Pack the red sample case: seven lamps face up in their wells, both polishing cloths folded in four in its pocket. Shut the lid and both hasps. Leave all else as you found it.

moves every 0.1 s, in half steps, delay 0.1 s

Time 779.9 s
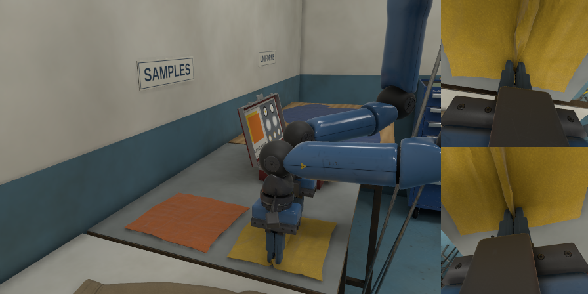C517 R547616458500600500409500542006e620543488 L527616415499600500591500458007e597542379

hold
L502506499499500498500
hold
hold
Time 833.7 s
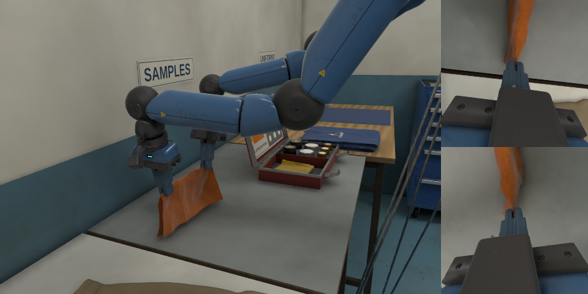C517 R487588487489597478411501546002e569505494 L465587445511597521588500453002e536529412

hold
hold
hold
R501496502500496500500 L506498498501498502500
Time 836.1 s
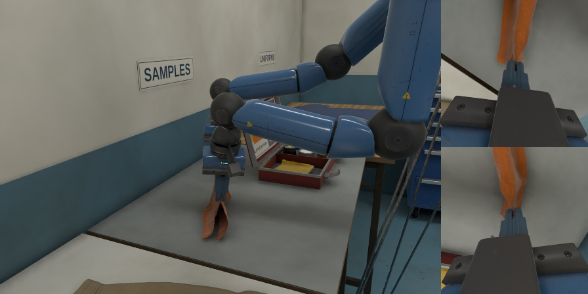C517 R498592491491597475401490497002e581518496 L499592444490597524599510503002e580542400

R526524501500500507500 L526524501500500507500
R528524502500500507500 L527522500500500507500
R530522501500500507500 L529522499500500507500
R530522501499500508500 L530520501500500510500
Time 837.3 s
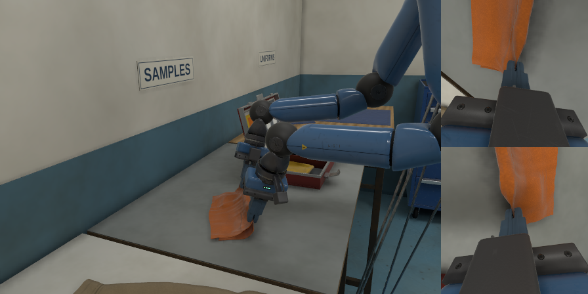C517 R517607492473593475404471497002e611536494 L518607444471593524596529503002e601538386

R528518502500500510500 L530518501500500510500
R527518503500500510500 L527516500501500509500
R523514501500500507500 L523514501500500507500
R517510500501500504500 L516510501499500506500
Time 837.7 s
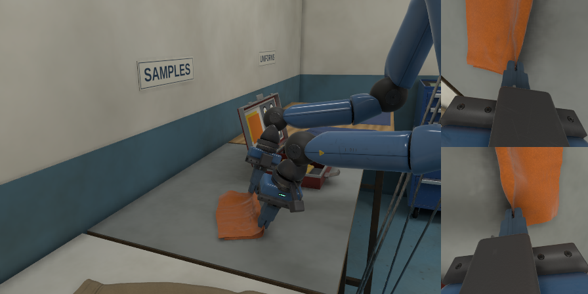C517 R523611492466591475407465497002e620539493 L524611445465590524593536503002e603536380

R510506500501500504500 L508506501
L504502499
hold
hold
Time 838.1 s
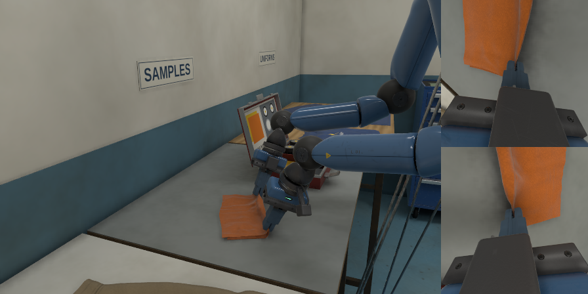C517 R525612492464590475407462497002e622539492 L526612445463590524593537503002e604536378

L500500500
L500500500500500503500
R501500502500500503500 L501500502499498506500
R501500502500500507500 L503500500499498508500
R503500500502500513500 L503500498496498512500
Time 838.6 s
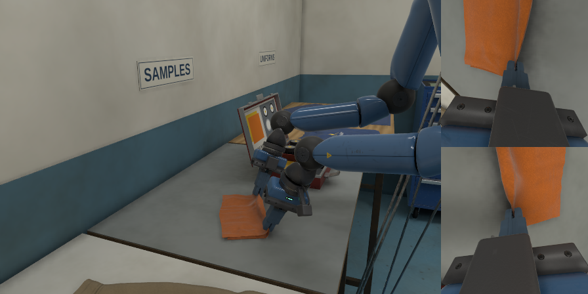C517 R525612492463589475408461497002e623540492 L526612445461589523592540503002e603536377

R504498502501500519500 L505500497496498518500
R506498501501502522500 L506498498495498521500
R506498501502502523500 L506498498496498522500
R504498502502502523500 L505498497496498522500
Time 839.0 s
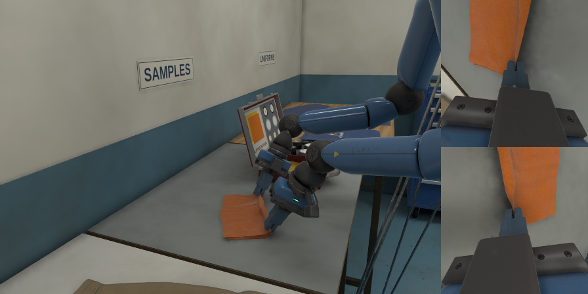C517 R526612492451584476414449497002e631541491 L527612445449583520585552503002e600535371

R504498502502502523500 L505500497496500522500
R504498502502502520500 L503500498497498520500
R504500502502502516500 L503498498497498517500
R504500502501502512500 L502498499496498512500
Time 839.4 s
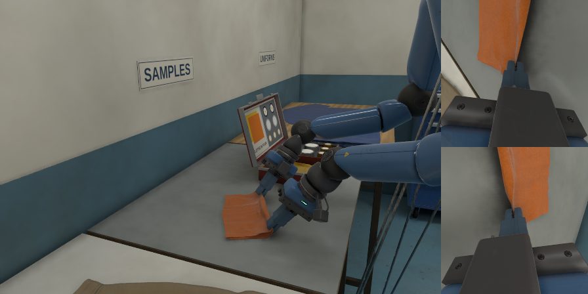C517 R527612492438575478423436497002e638542489 L528612444436575518576565503002e594534367

R501500502501500509500 L502500499499498508500
L502500499
R501500502
hold
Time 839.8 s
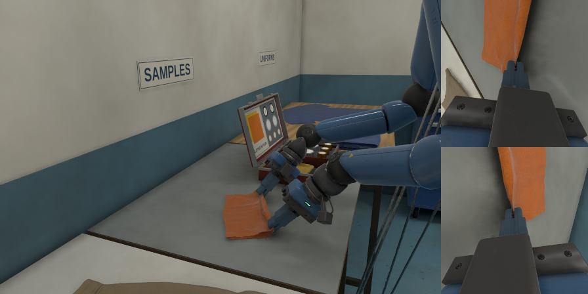C517 R527612493434572478427432497002e639542489 L529612445432571517573569503002e592534366

hold
R500500500500502500511 L500500497499500498512
hold
R500500500500500500500
hold
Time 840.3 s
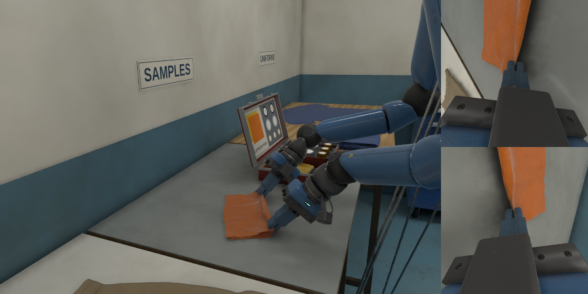C517 R527612492434572479427432498002e639542489 L529612444432572517573568502004e592534366

hold
R500500500
R500498500
R507496500 L506496501
R516494501 L514492500
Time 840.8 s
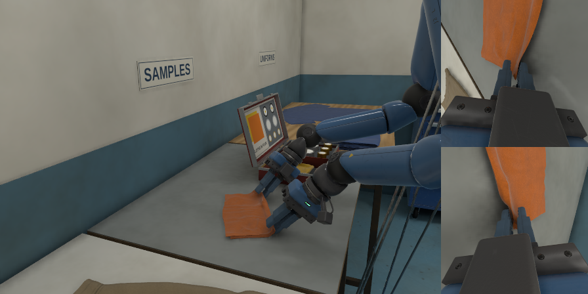C517 R527611493434572479427432498013e640542489 L529612444432572517573568502014e592534366

R526492501499500496500 L526492499499500496500
R533490501500500490504 L534492500497500490504
R534486500500500483500 L534486500499500481500
R527480500501500474509 L529480499501500474508
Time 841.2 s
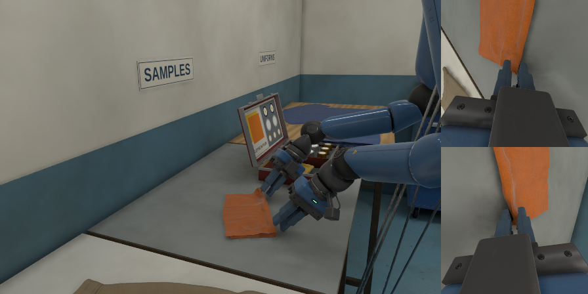C517 R533610493438575479423436498013e644542488 L535610444437576516577564502014e589533363

R518476502502500472500 L519476499501500470500
R510472500501500470516 L510472500501500470507
R504468499501500467500 L504470502502498469500
R497466500502500469508 L500468503502498469509
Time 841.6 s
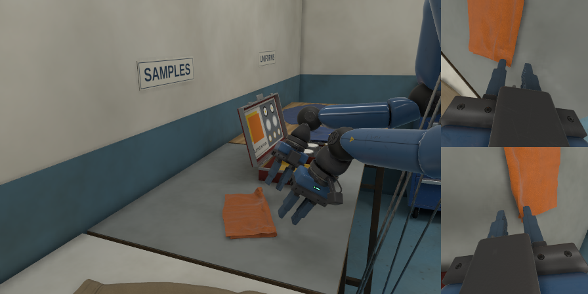C517 R537604493456587479411454498029e639542489 L539604444455588517589545502029e598532364

R490466500501500470500 L492466503501500470500
R486466498501500470506 L485466503500502473506
R483470497501500477500 L481470501501502477500
R482476496500500483500 L481476501502500482500
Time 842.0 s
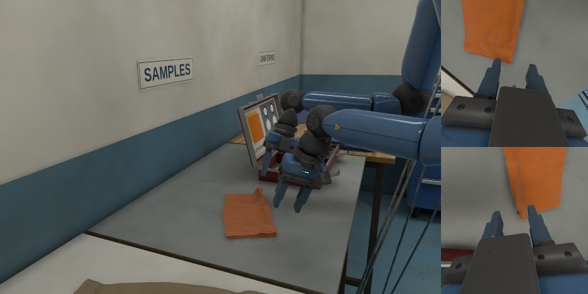C517 R535597493476595480403475498043e627540491 L536597444475595518597525503044e603535375

R486484498501500487500 L486484500501500487500
R492488499500500493500 L491490501
R496494498 L497496500499500498500
R499498498500500500503 L500498500500500500503
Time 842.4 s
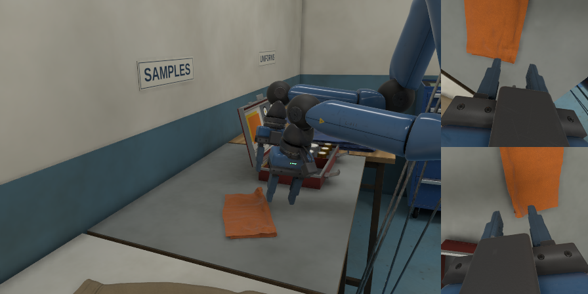C517 R532593492484597480402483498043e621539492 L534594445483597518598517503044e602537380

R500500500
hold
hold
hold
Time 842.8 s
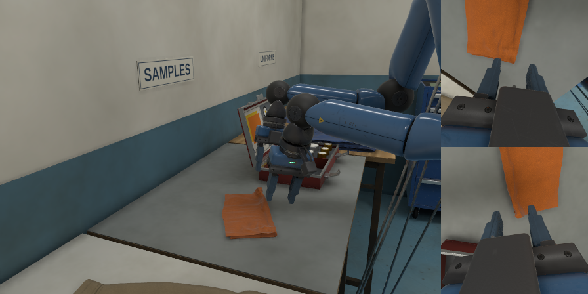C517 R532593492483597480402483498046e621539492 L534593445483597518598517503047e602537380

hold
hold
R499500498499504498500 L492500499499504498500
R498500494500510497500 L479502498499510496500
R496502491501520494500 L464502501501518494500
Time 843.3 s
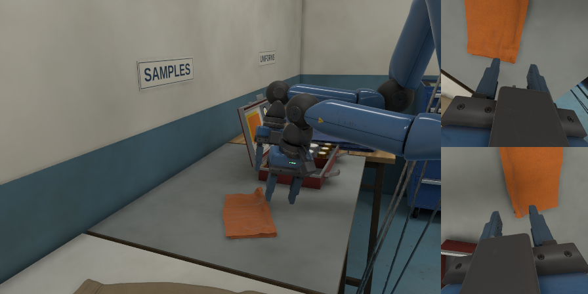C517 R532594492484597480401483500046e620539492 L532594445484597518599516500047e602537382

R494504487500526493503 L453502504500526493503
R495504486500530493500 L450504506500530493500
R498506484500532493500 L450506509500532493500
R500506483498532494500 L455506512498532494500
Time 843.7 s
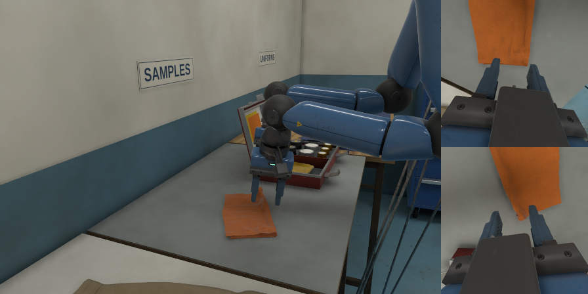C517 R531594489485598484403488520049e619539491 L522595446493598521597511480047e593541393

R500506483498532494500 L459506515498532494500
R503508483498534494500 L464506518499534496500
R503508483498534497500 L468506520498534497500
R503508483498532497500 L471506521498532497500
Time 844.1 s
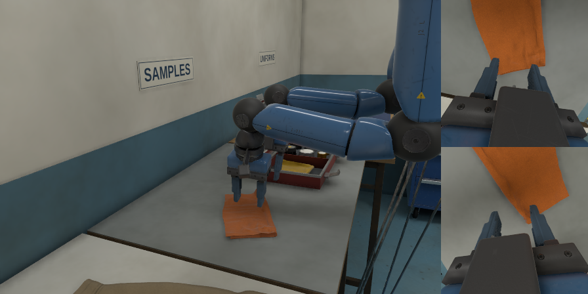C517 R531596485486598486411493544049e620539489 L514596449503598520590507456050e581542400

R501506484496532498500 L473506521498532497500
R501506484496532498500 L477508523499534496500
R502508482496532498500 L480508524499534496500
R499510481496534498500 L482508523498532497500
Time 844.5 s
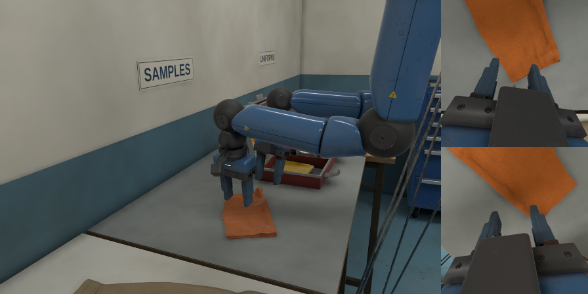C517 R531598482484598488424496565049e621539488 L508598454511598517576503435050e570541406

R497510482496534498500 L485510523498532497500
R497510482497532500500 L487510524500532497500
R494510482496532501500 L491510521500532497500
R494512482496534501500 L493512522499534498500
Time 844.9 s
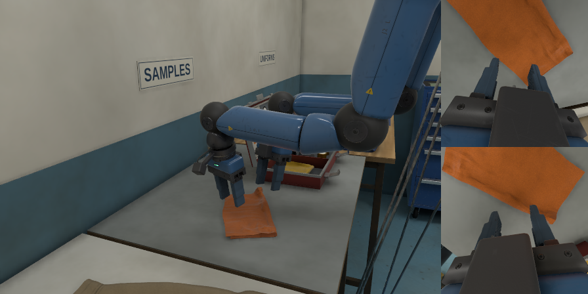C517 R531600478482598490443498582049e621539487 L505600460517598513557501418050e562539411

R492512481498534501500 L495512523499534498500
R492514481498532501500 L499514523500532497500
R490516483498532501500 L502516520500532497500
R487520485498534501500 L506520518499534498500
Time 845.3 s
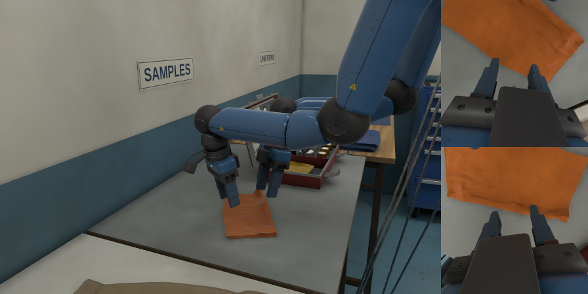C517 R529603474479598493466500594049e620539486 L504604465522597508534500406050e557537416

R485524486500532503500 L506524518500534500500
R486526488500528503500 L509526516502528499500
R487524489500524503500 L511524512502524499500
R490518493498518501500 L510518507502518499500
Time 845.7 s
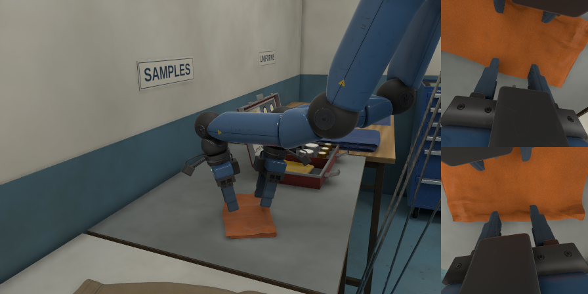C517 R526609471476597498489500599049e617538484 L506609468524597502511500401050e554536420

R495512496500512500500 L505512504500510500500
L501506502500504500500
R499500498
L500498500500500500500
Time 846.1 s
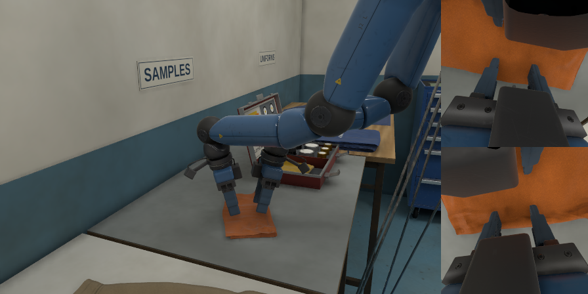C517 R524611470476597499497500600049e615538484 L507612469524597501504500400050e554535421

hold
R500502500 L501500502500500500497
R500508500 L503510500500500500497
R497512500 L504516499
L504514499
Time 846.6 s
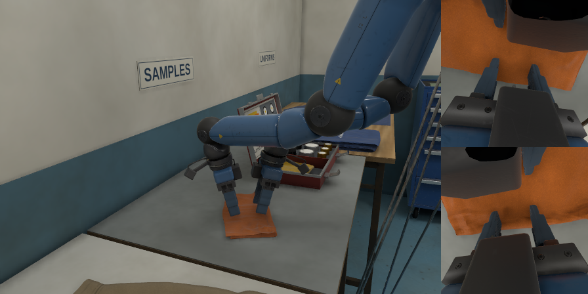C517 R524613470476597499497500600049e615537484 L507613469524597500504500400049e554535421

L503508500
R500502500 L503506500
R500504500 L503506500
R500504500 L503506498
